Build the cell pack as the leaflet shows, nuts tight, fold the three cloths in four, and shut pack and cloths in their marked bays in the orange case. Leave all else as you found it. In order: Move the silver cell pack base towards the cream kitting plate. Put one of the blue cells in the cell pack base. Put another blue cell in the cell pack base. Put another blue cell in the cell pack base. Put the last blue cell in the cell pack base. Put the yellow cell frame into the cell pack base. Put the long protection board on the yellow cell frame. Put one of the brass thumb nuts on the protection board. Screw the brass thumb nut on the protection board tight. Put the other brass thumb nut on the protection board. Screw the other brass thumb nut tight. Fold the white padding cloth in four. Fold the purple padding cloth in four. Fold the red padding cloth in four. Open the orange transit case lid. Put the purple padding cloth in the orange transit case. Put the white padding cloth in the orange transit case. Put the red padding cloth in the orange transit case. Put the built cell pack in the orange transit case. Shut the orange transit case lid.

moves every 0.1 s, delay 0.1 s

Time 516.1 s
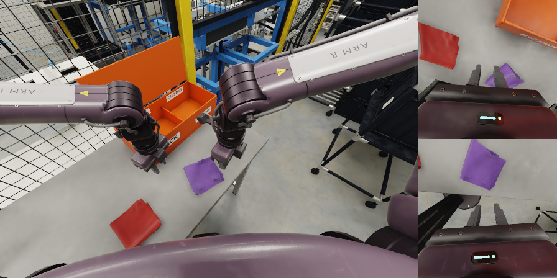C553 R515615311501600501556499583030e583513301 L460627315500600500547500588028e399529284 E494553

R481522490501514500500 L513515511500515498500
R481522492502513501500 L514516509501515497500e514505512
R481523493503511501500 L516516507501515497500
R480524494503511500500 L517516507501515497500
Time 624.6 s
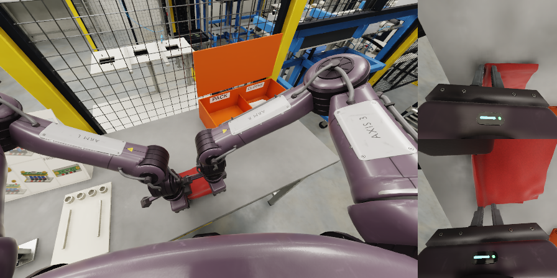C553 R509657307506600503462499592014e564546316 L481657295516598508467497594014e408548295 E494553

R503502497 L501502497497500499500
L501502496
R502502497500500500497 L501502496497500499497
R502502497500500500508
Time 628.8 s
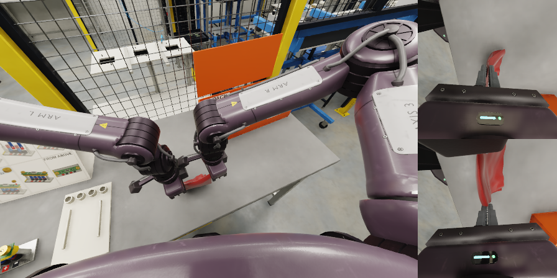C553 R507634311504600502461500592002e570532313 L480634300515599507461500592006e403534289 E494553

R500481503 L500482503
R501482502499500501500 L501482503500500501500e502487497
R504482502 L504482502
R507484502 L507483502500500501500
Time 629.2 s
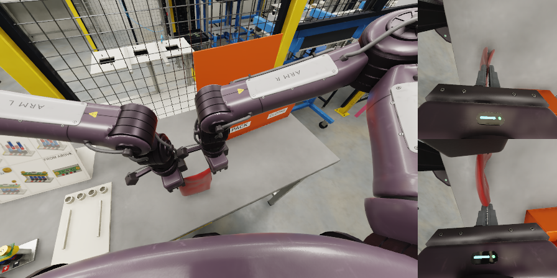C553 R507626313502600501461500592002e573529311 L480626301513599506461500592006e403529287 E494553

R511486501 L511486501
R514487501500499500500 L515488501
R518489501e515487490 L518489501500499500500
R520490501e515482487 L520490500
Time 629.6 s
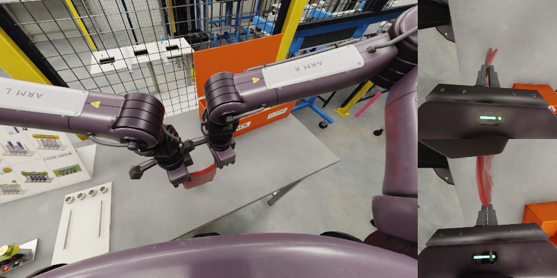C553 R512620314502600501460500592002e579526308 L485620302513599506460500592006e407526289 E494553

R521491501e517488488 L521491499
R521493500 L521493500
R523496500500499500500 L522495501
R523497501 L523497501500499500500
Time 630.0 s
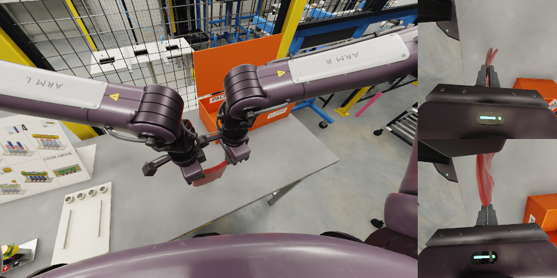C553 R521617315501600501460500591002e586520303 L494617303513599506460500592006e415523293 E494553

R523497501 L523497500
R523497501 L523497499e522497507
R522497500500499499500 L522497500e522497506
R521497500 L521497500500499499500e520499505
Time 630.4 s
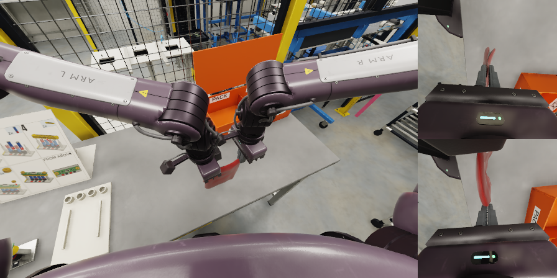C553 R532616316502600501458500591002e598521297 L505616303512599506459500591006e427522297 E494553

R518498501 L518498500
R515498501 L515499500
R512499500 L512499500
R508499499 L509499499
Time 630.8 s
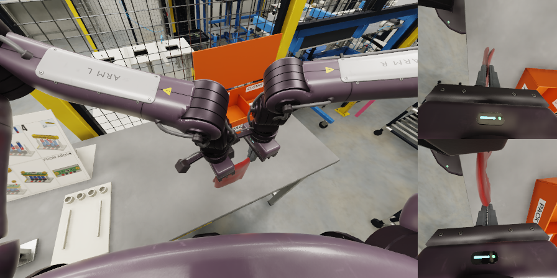C553 R540615316502600501458500591002e604522292 L513615304513599505458500591006e434522298 E494553

R504499499 L506499499
R502499499 L503500499
hold
hold
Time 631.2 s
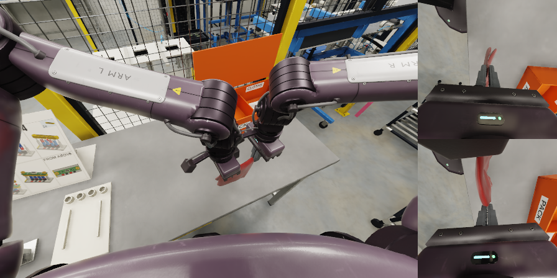C553 R541615316502600501458500591002e605523292 L515615304513599505458500591006e435522299 E494553

hold
hold
L499499498
hold
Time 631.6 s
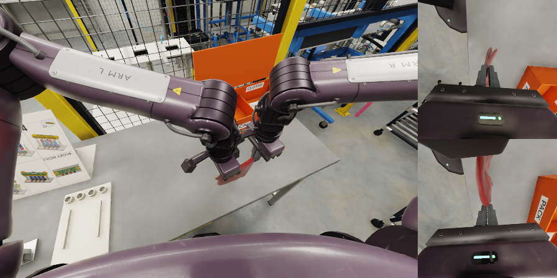C553 R541615316502600501458500591002e605523291 L515615304513599505458500591006e436523299 E494553

R498500499
hold
hold
hold
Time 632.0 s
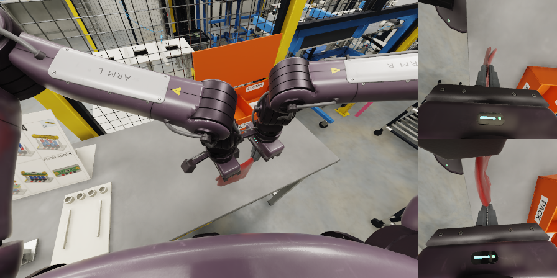C553 R541615316502600501458500591002e605523292 L515615304513599505458500591006e435522299 E494553

hold
hold
hold
hold
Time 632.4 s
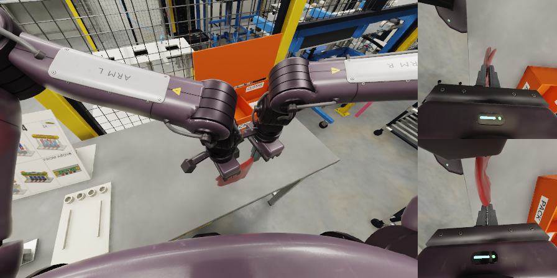C553 R541615316502600501458500591002e605523292 L515615304513599505458500591006e435522299 E494553

hold
hold
hold
hold
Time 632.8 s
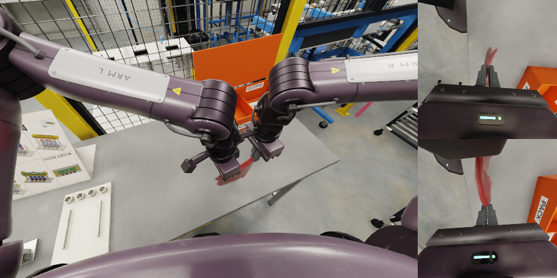C553 R541615316502600501458500591002e605523292 L515615304513599505458500591006e435522299 E494553

hold
hold
hold
hold
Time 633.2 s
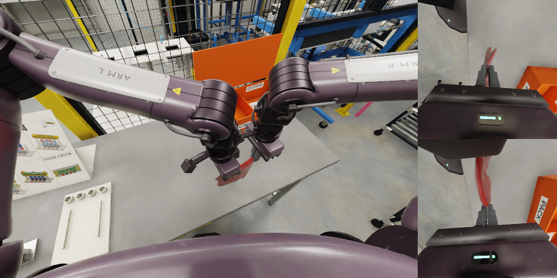C553 R541615316502600501458500591002e605523292 L515615304513599505458500591006e435522299 E494553

hold
B501499500
B505494500
L499500499 B511487500
B517479501
L502500502500499501500 B523472501
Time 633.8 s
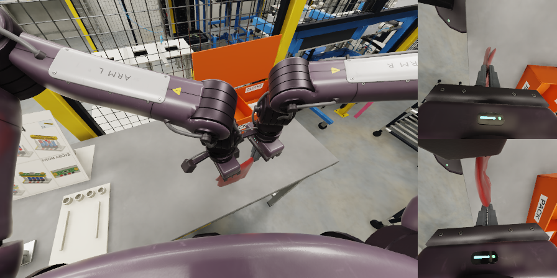C553 R542615317502600501458500591002e607523293 L515615304513599506458500591006e437523300 E494553

R503500501500499501500 B529466500
B533460500
L501500499 B537456501
B540453501
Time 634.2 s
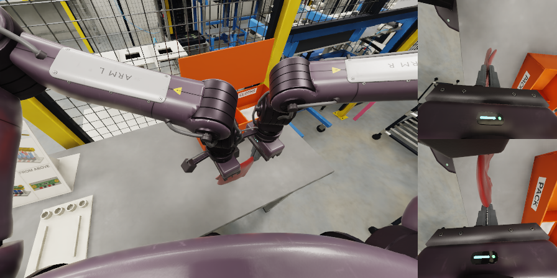C553 R541615317502600501457500590002e606523292 L515615304513599506457500590006e436522299 E494553

B541450501
B542449501
B543449501
B542450500
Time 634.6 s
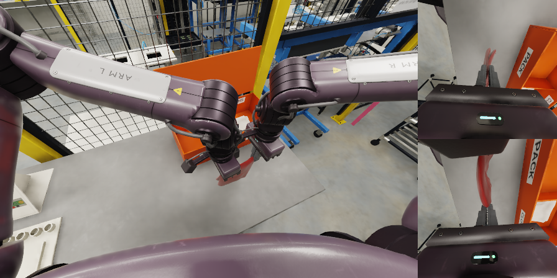C553 R541615317501600501457500590002e606523291 L515615304512599506457500590006e436522299 E494553

B540452500
B537455501
B534460501
B530465501
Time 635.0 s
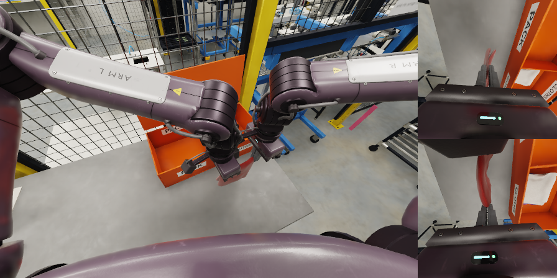C553 R541615316501600501458500591002e605523291 L514615304512599506457500591006e435522298 E494553

B524471500
B518477500
B513485500
B506493500
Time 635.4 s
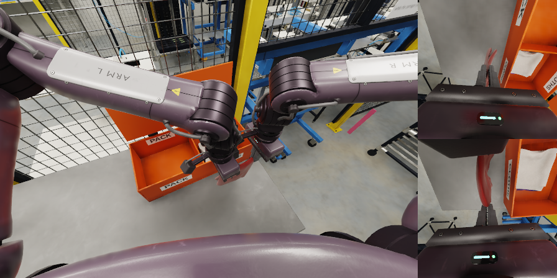C553 R541615316501600501457500590002e605523290 L514615303512599506457500590006e435522298 E494553

hold
hold
hold
hold
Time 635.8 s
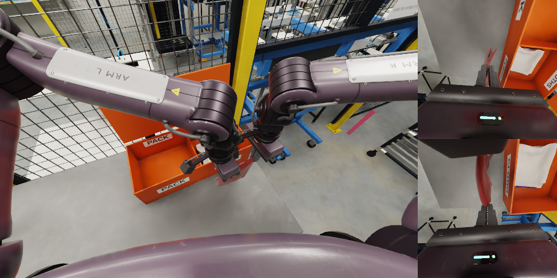C553 R541615316502600501457500590002e605523291 L514615304512599506457500590006e435522299 E494553

hold
hold
hold
hold
